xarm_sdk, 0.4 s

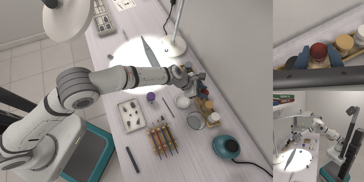R 658 578 66, 76 26 -60, 31 -95 -1, 38. Camera 515 190 718, -23 36 -91, 90 43 -6
arm.set_servo_cartesian([657.6, 578.5, 66.4, -178.6, -53.2, 17.2])
arm.set_gripper_position(296)

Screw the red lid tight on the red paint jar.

arm.set_servo_cartesian([659.1, 578.8, 57.3, -177.8, -52.3, -0.8])
arm.set_gripper_position(224)
